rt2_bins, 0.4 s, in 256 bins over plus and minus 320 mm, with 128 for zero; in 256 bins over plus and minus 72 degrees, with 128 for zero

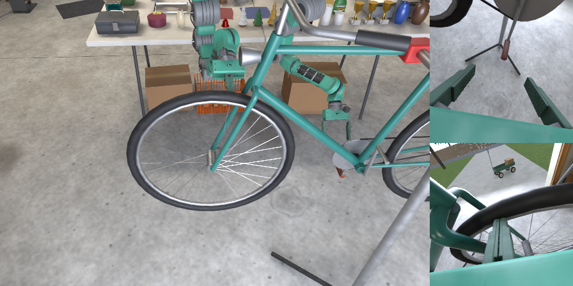R 589 -177 1039, 92 -1 -40, -1 -100 0, 0. L 372 365 625, 70 0 -72, 0 -100 0, 104. Base. Camera 1510 -285 1700, -73 4 -69, 6 100 0

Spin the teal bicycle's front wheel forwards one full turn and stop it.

0 128 119 130 128 128 128 255 128 128 128 128 128 128 0 128 128 128
